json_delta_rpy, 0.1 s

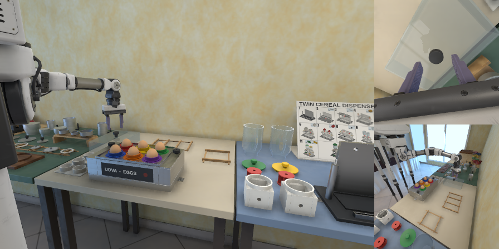R 858 179 111, 0 0 -100, -79 62 0, 56. Base. Camera -29 -446 370, 94 23 -23, 24 -97 1

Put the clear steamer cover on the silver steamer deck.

{"arm": {"position": {"x": -0.3, "y": -0.7, "z": -9.1}}}
